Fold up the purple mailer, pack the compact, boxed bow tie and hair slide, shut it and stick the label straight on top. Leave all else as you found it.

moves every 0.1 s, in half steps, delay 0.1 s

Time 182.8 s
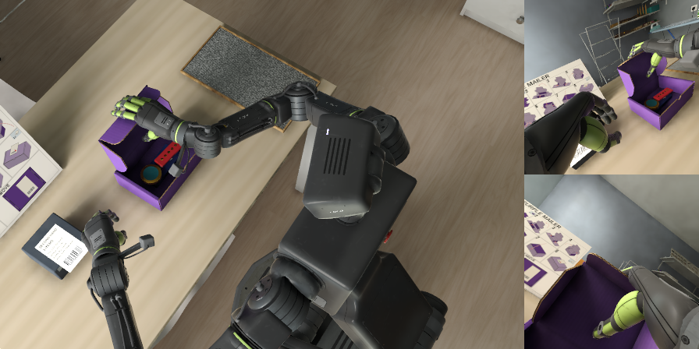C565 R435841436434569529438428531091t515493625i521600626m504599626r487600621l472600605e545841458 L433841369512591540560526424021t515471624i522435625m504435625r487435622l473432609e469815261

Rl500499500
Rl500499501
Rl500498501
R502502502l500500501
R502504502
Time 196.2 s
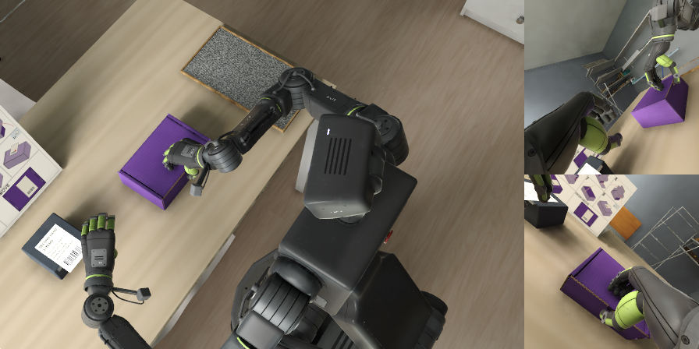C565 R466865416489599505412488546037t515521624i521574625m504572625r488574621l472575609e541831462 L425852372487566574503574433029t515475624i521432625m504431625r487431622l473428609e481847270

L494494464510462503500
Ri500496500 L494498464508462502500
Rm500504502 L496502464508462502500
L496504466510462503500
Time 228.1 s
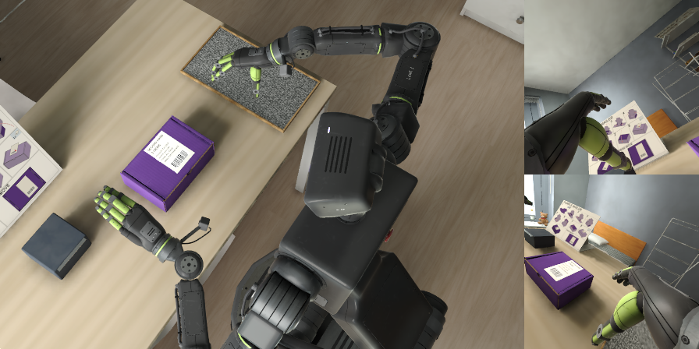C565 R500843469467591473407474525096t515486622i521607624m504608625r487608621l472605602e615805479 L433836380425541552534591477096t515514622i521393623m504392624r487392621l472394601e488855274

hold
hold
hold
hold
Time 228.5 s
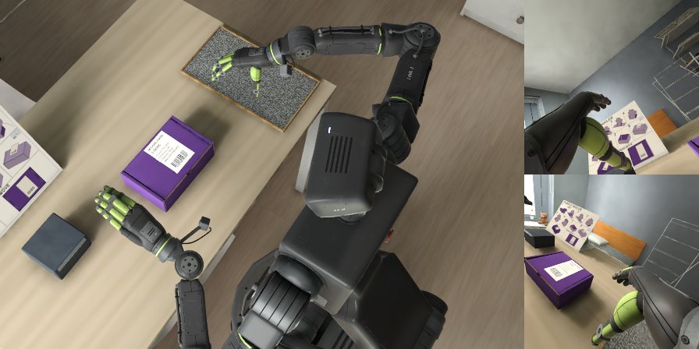C565 R500843469467591473407474525096t515486622i521607624m504608625r487608621l472605602e615805479 L433836380425541552534591477096t515514622i521393623m504392624r487392621l472394601e488855274

hold
hold
hold
hold
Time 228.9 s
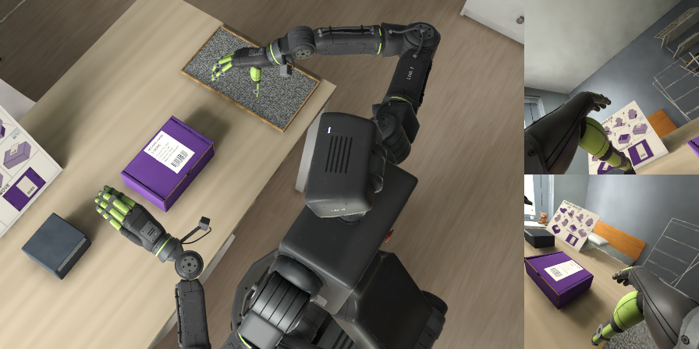C565 R500843469467591473407474525096t515486622i521607624m504608625r487608621l472605602e615805479 L433836380425541552534591477096t515514622i521393623m504392624r487392621l472394601e488855274

done
